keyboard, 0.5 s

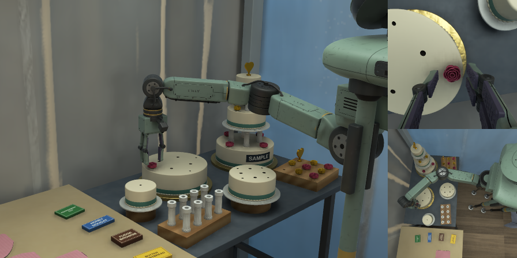R -127 599 1605, -1 100 0, -85 -1 -53, 48. Base. Camera 727, 1 30 96, 100 -2 0

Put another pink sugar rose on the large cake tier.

> d69 r36 w7
